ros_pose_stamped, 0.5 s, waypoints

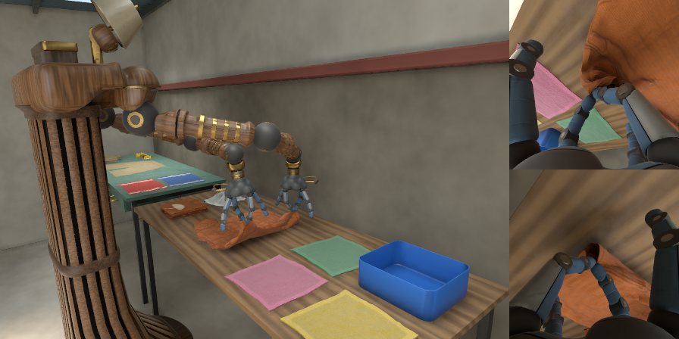R 786 -301 81, 0 0 -100, -100 1 0, 0, tips 0 -11 176, 116 0 177, 2 4 171, -125 0 174. L 440 -352 132, 0 -21 -98, -1 98 -21, 0, tips 0 10 176, 115 0 177, 0 -9 175, -116 0 177. Base. Camera -379 -1419 649, 62 75 -22, 77 -64 -4
right_pose: {position: {x: 0.7862, y: -0.3005, z: 0.0807}, orientation: {x: 0.702, y: -0.712, z: -0.001, w: 0.002}}
right_gripper: {position: 0.0000}
right_thumb: {thumb_x: 0.0000, thumb_y: -0.0106, thumb_z: 0.1764}
right_index: {index_x: 0.1155, index_y: -0.0001, index_z: 0.1768}
right_middle: {middle_x: 0.0017, middle_y: 0.0037, middle_z: 0.1713}
right_ring: {ring_x: -0.1246, ring_y: 0.0000, ring_z: 0.1738}
left_pose: {position: {x: 0.4400, y: -0.3518, z: 0.1325}, orientation: {x: -0.007, y: 0.995, z: -0.104, w: 0.001}}
left_gripper: {position: 0.0000}
left_thumb: {thumb_x: 0.0000, thumb_y: 0.0100, thumb_z: 0.1760}
left_index: {index_x: 0.1150, index_y: 0.0000, index_z: 0.1768}
left_middle: {middle_x: 0.0001, middle_y: -0.0088, middle_z: 0.1749}
left_ring: {ring_x: -0.1156, ring_y: 0.0000, ring_z: 0.1769}
base: {forward: 0.0000, left: 0.0000, turn_left: 0.000}

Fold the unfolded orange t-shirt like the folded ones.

right_pose: {position: {x: 0.7869, y: -0.2759, z: 0.0782}, orientation: {x: 0.702, y: -0.712, z: -0.001, w: 0.001}}
right_thumb: {thumb_x: 0.0000, thumb_y: 0.0033, thumb_z: 0.1669}
right_index: {index_x: 0.1152, index_y: -0.0001, index_z: 0.1770}
right_middle: {middle_x: 0.0002, middle_y: -0.0103, middle_z: 0.1615}
right_ring: {ring_x: -0.1293, ring_y: 0.0000, ring_z: 0.1702}
left_pose: {position: {x: 0.4426, y: -0.2919, z: 0.1408}, orientation: {x: 0.033, y: 0.992, z: -0.123, w: -0.005}}
left_thumb: {thumb_x: 0.0000, thumb_y: -0.0034, thumb_z: 0.1672}
left_index: {index_x: 0.1157, index_y: 0.0000, index_z: 0.1764}
left_middle: {middle_x: -0.0001, middle_y: 0.0118, middle_z: 0.1608}
left_ring: {ring_x: -0.1152, ring_y: 0.0000, ring_z: 0.1771}
